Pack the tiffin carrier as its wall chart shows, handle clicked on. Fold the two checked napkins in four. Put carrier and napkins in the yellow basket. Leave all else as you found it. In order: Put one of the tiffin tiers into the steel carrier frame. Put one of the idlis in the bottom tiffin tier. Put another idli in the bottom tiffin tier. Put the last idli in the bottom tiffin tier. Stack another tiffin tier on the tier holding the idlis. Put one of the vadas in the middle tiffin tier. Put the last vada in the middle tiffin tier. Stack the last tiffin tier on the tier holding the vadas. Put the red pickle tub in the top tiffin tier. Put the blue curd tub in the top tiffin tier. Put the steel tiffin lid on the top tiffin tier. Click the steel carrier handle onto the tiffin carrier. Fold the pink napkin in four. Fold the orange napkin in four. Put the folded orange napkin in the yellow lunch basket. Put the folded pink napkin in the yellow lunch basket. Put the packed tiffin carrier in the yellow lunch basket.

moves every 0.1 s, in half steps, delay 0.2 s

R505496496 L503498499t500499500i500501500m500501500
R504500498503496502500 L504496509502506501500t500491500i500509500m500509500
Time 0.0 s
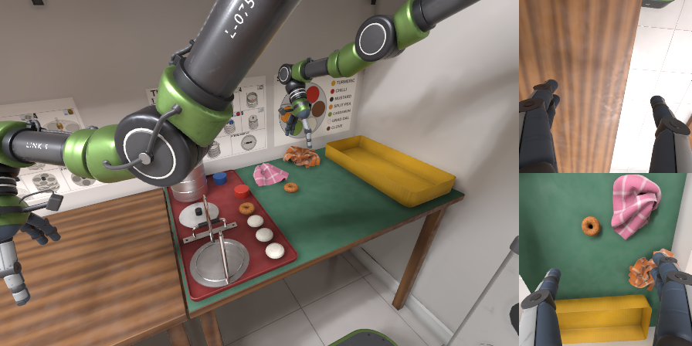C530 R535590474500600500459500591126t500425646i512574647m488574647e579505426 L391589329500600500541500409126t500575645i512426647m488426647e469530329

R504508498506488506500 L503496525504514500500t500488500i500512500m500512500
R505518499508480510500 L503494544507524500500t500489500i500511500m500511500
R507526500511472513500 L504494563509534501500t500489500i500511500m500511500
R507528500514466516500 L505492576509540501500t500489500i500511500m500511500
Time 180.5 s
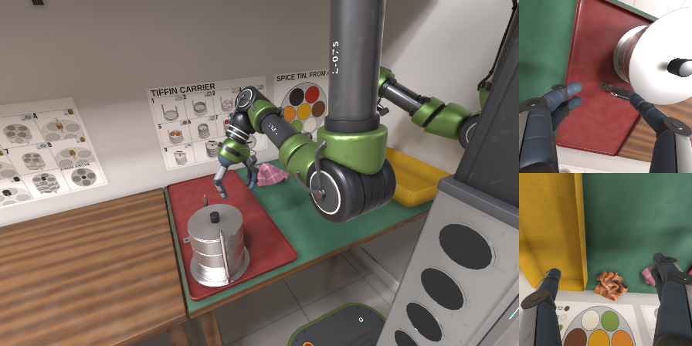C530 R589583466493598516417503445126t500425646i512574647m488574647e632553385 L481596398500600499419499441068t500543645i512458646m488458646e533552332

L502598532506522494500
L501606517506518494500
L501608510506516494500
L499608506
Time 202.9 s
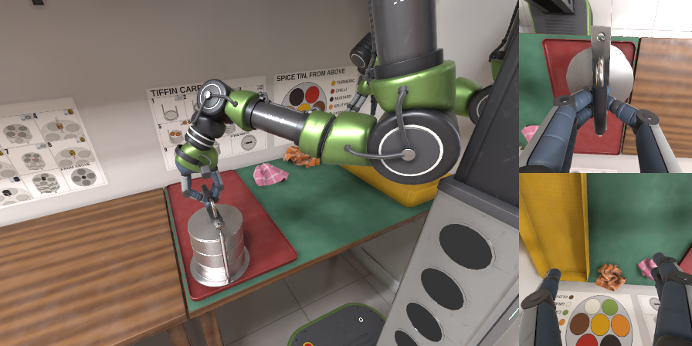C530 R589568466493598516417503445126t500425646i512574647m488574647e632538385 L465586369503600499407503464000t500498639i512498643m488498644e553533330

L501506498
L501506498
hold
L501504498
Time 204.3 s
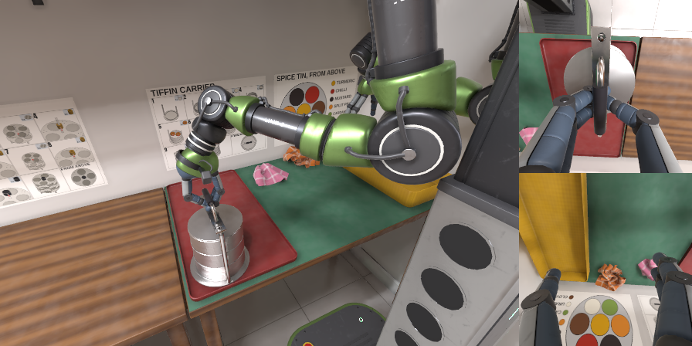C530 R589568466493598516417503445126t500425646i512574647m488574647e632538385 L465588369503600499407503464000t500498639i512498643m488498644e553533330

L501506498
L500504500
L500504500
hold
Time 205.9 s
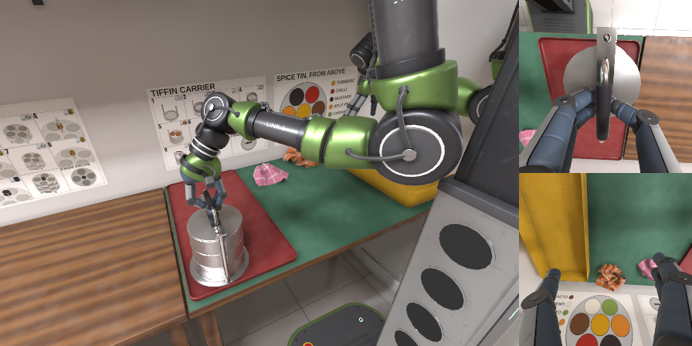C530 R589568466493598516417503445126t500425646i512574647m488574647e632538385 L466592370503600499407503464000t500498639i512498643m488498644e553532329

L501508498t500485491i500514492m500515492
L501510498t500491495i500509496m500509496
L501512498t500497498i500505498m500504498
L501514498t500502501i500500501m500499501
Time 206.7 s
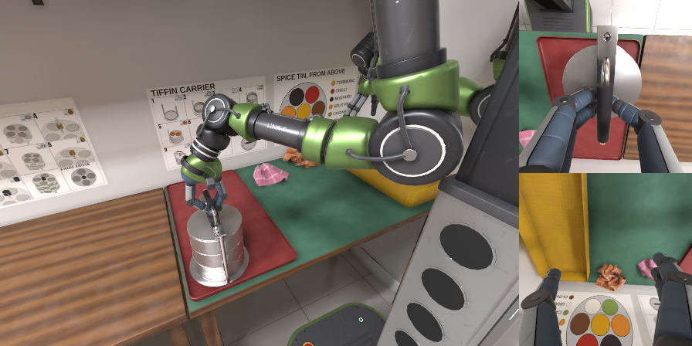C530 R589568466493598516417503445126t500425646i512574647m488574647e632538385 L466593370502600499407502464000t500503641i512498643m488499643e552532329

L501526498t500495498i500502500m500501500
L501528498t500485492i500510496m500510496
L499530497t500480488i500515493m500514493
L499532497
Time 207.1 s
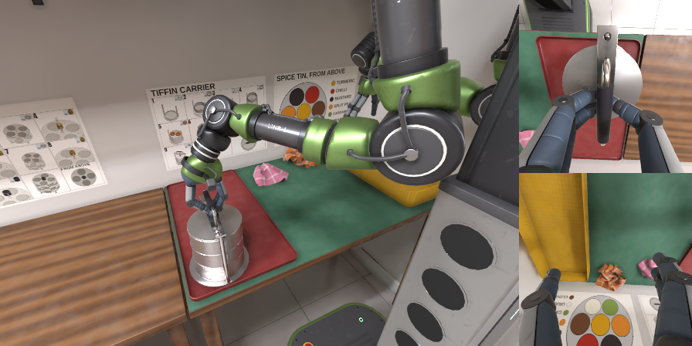C530 R589568466493598516417503445126t500425646i512574647m488574647e632538385 L466593370502600500407502464000t500502640i512498642m488499642e553532329

L498534496m500513494
L496536495t500484490m500513495
L494502499500500500500
L495502497499500497500t500483491
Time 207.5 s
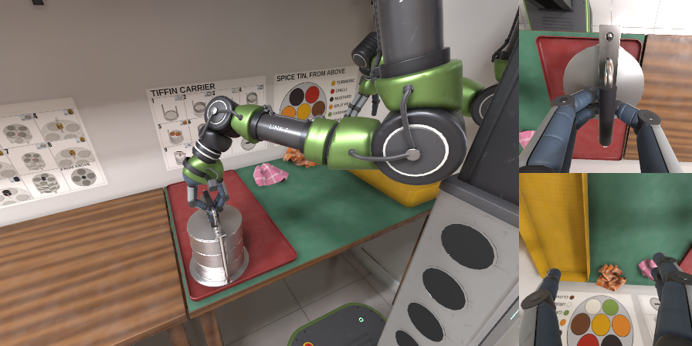C530 R590568466493598516417503445126t500425646i512574647m488574647e632538385 L467594370502600500407502464000t500499638i512500641m488501640e553532329

Li500514494
Lt500483490m500514493
hold
R501500498 Lm500515492
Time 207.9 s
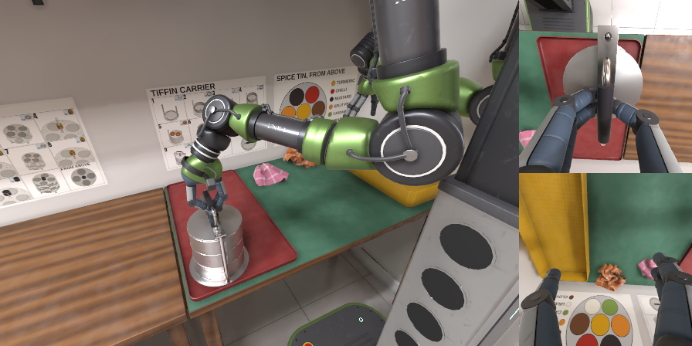C530 R589568466493598516417503445126t500425646i512574647m488574647e632538385 L466593370503600500407502464000t500498640i512499643m488499642e553533329

hold
L499506497t500487491i500512494m500512494
L498504496t500492495i500508497m500507497
L498502496t500498498i500503499m500503499
L498498496t500504502i500498502m500498502
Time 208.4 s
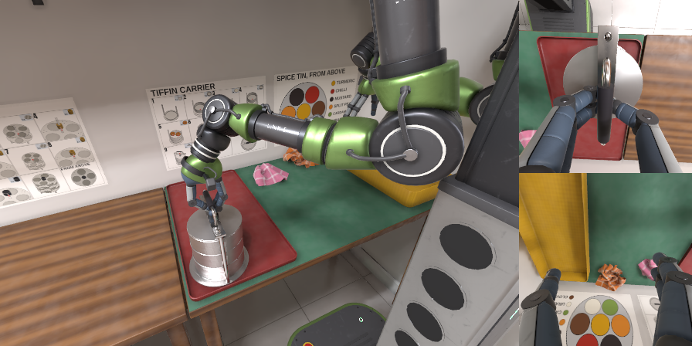C530 R589568466493598516417503445126t500425646i512574647m488574647e632538385 L466593370503600500407502464000t500498640i512499643m488499642e553533329

Lt500509504i500494503m500494503
Lt500508503m500494503
Li500494502
Lm500494502
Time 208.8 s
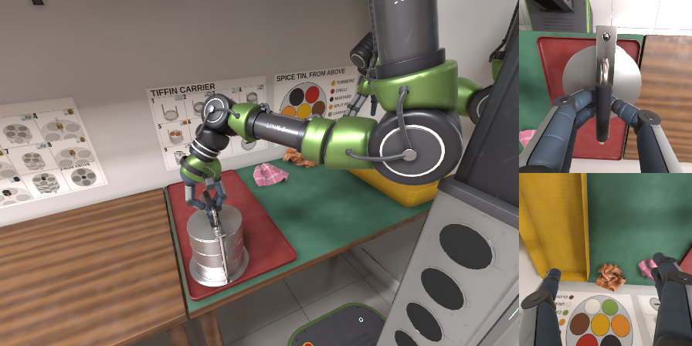C530 R589568466493598516417503445126t500425646i512574647m488574647e632538385 L466592370503600499407503464000t500502641i512497644m488498644e553533329

hold
Lt500494497i500502499m500501499
Lt500483491i500512494m500511495
L501500498t500475484i500519489m500519490
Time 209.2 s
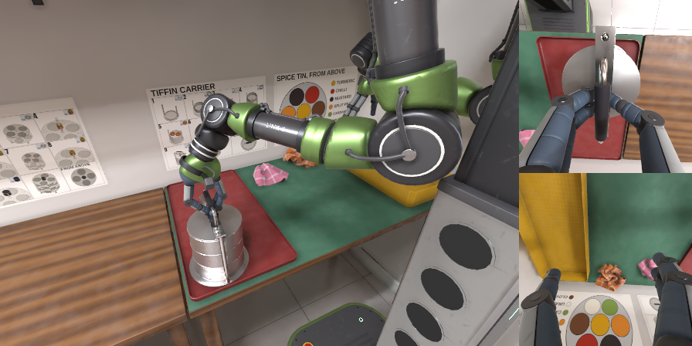C530 R589568466493598516417503445126t500425646i512574647m488574647e632538385 L466592370503600499407502464000t500508643i512494645m488495645e553533329

L501498498t500479486i500518490
L501496498t500482489i500516491
L501496498t500509507i500497504m500496504
hold
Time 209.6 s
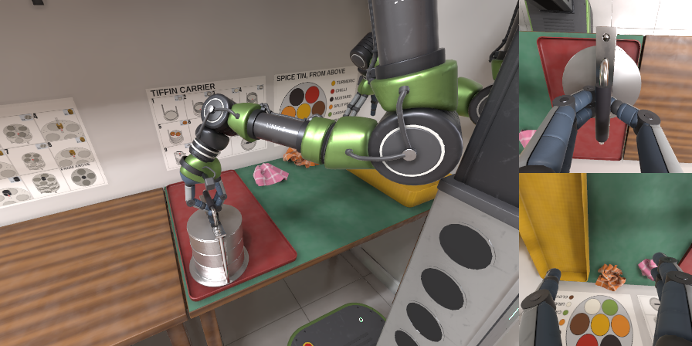C530 R589568466493598516417503445126t500425646i512574647m488574647e632538385 L466592370503600499407503464000t500499639i512499643m488499643e553533329

Lt500506506m500498503
Lt500504502i500500499m500501500
L501498498t500502500i500501499
L501496498t500502500m500500499
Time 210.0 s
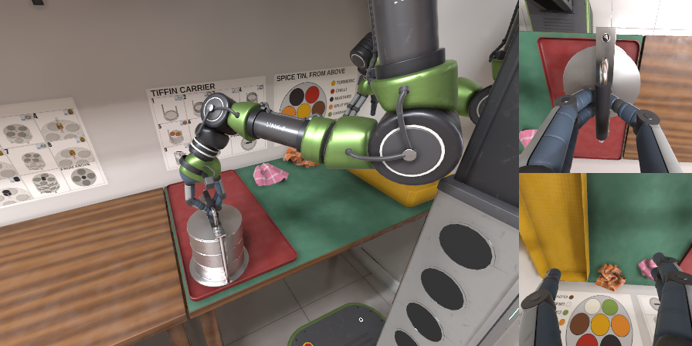C530 R589568466493598516417503445126t500425646i512574647m488574647e632538385 L466592370503600499407503464000t500503644i512496647m488497646e553532329

L501494498
L501494498i500501500
L500494500
L500494500
L500494500t500503501
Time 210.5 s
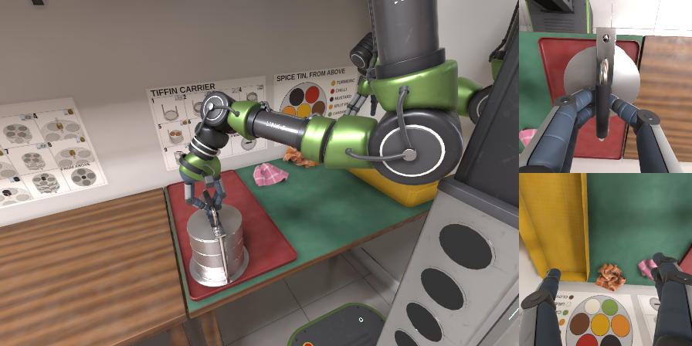C530 R589568466493598516417503445126t500425646i512574647m488574647e632538385 L466591370503600499407503464000t500503643i512496646m488497646e553532329

L501494498m500499500
L503492499
hold
L501492498
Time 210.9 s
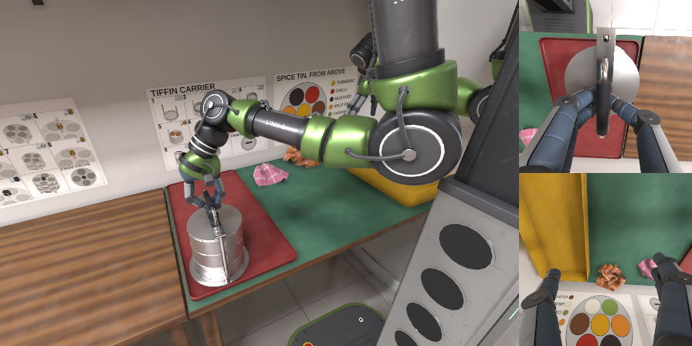C530 R589568466493598516417503445126t500425646i512574647m488574647e632538385 L466590370503600499407503464000t500503642i512497646m488497646e553533329

L501494498t500503501m500500501
L501492498
L500492500t500493496i500508496m500508496
L501492498t500482490i500516491m500516491
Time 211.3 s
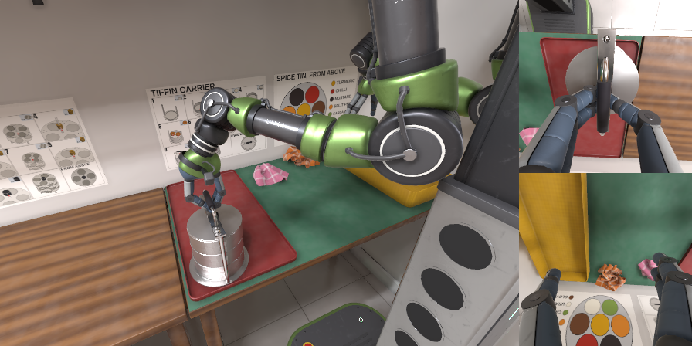C530 R589568466493598516417503445126t500425646i512574647m488574647e632538385 L466589370503600499407503464000t500504643i512497646m488497646e553532329

L500492500t500476484i500522487m500521487
L501498498t500477485
Lm500520488
hold
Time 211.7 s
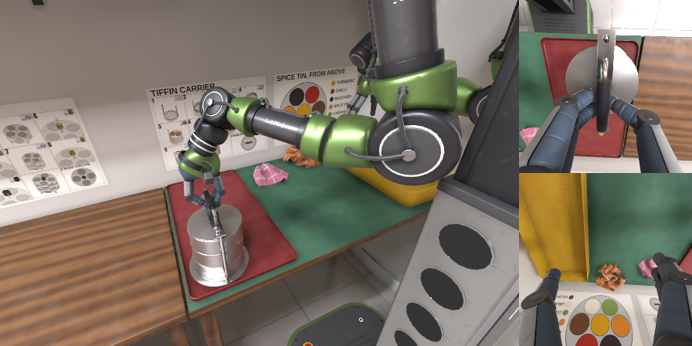C530 R589568466493598516417503445126t500425646i512574647m488574647e632538385 L466589370503600499407503464000t500501641i512499645m488499645e553533329

hold
Lt500478487m500520488
hold
Lt500483490i500516491m500516491
L503496499t500494496i500507497m500507497
Lt500501500i500499500m500499500
Lt500502500i500498500m500498500
Lt500508501i500492500m500491500
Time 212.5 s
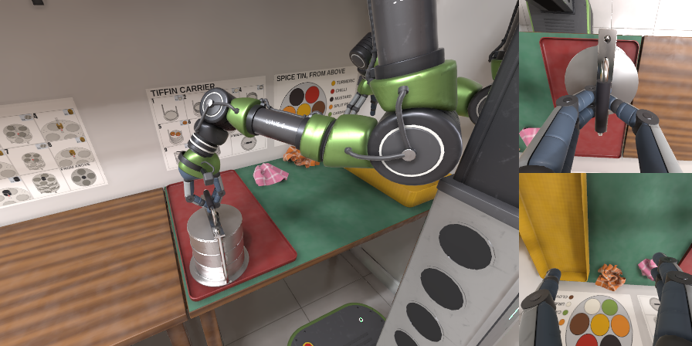C530 R589568466493598516417503445126t500425646i512574647m488574647e632538385 L466589370503600499407503464000t500501642i512499645m488499645e553532329

Lt500518502i500483500m500483500
Lt500526503i500478501m500478501
Lt500519502i500481501m500481501
hold
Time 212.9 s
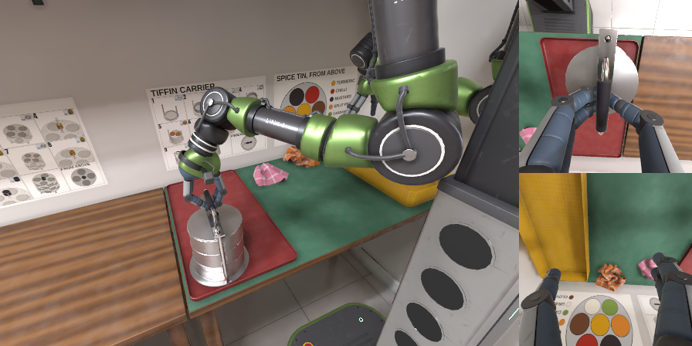C530 R589568466493598516417503445126t500425646i512574647m488574647e632538385 L466589370503600499407503464001t500509643i512491646m488492645e553532329

Lt500504501m500494500
hold
Li500499500
hold
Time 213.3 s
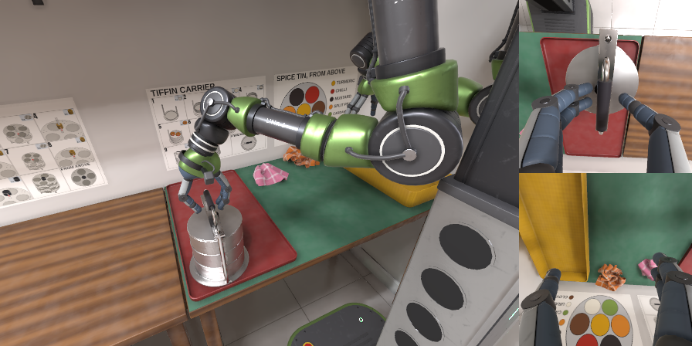C530 R589568466493598516417503445126t500425646i512574647m488574647e632538385 L466589370503600499407503464038t500528645i512473647m488473646e553532329

hold
hold
L503500499
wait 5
L501500498
hold
hold
L502488501
L502474501
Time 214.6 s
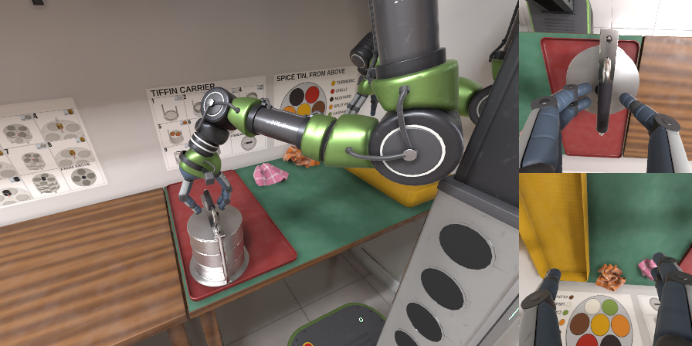C530 R589568466493598516417503445126t500425646i512574647m488574647e632538385 L466589370503600499407503464040t500529646i512472647m488472646e553532329

L501460505500498500500
L499450509499494502500
L500446516499486502500
L499446521499480502500
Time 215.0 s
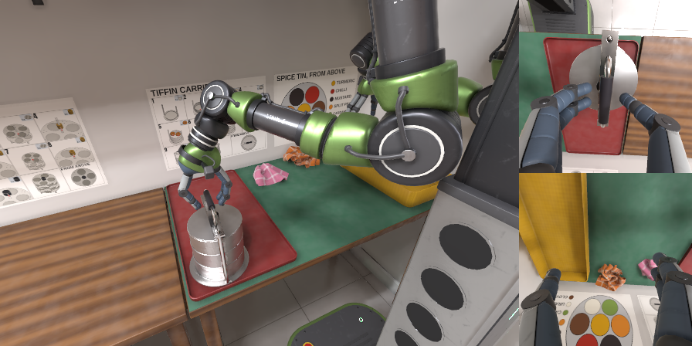C530 R589568466493598516417503445126t500425646i512574647m488574647e632538385 L466585370503600499407503463040t500529646i512472647m488472646e553532329

L499456521499480502500
L500466516501484503500
L501482510
hold
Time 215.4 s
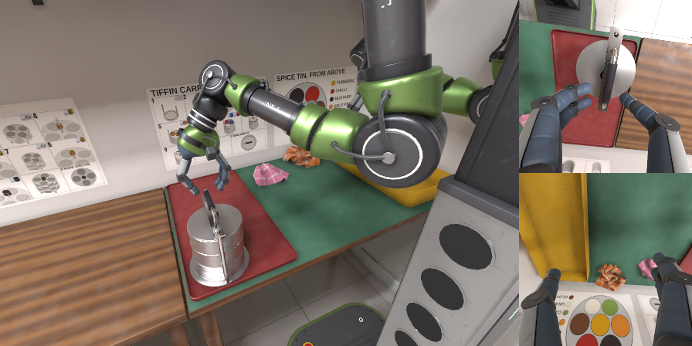C530 R589568466493598516417503445126t500425646i512574647m488574647e632538385 L466577374502600499411501454040t500529646i512472647m488472646e548534329

hold
L501498498
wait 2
R495502504502508504500t500508500i500492500m500492500 L499500509504492500500
R491506511504516509500t500512500i500488500m500488500 L499500521508484502500
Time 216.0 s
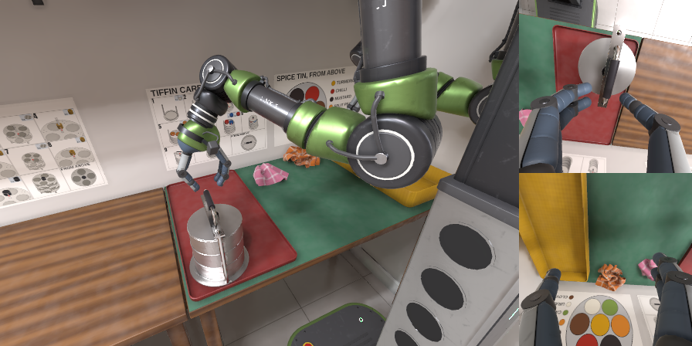C530 R589568466493598516417503445126t500425646i512574647m488574647e632538385 L466575375501600499412501452040t500529646i512472647m488472646e547534330

R485510517507526516500t500511500i500489500m500489500 L500500535516476505500
R479514522509532520500t500510499i500490499m500490499 L502502543520470505500
R475514525511536521500t500511500i500489500m500489500 L502502550523466505500
R475516525510538522500t500511500i500489500m500489500 L501502552525466506500
